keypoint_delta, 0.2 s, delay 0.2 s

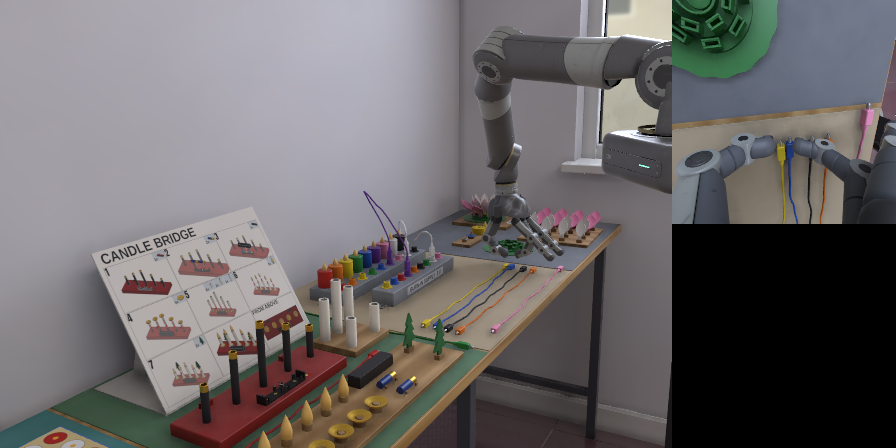R 463 542 1812, 8 99 -7, 75 -11 -65, 19, tips 0 -22 158, 30 125 157, 0 20 160, -30 125 157. Base. Camera 570, -1 23 97, 100 4 0

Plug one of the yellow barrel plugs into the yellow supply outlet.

R496500489500499499494501505t500499500i500500500m500500500r500500501 B500500500
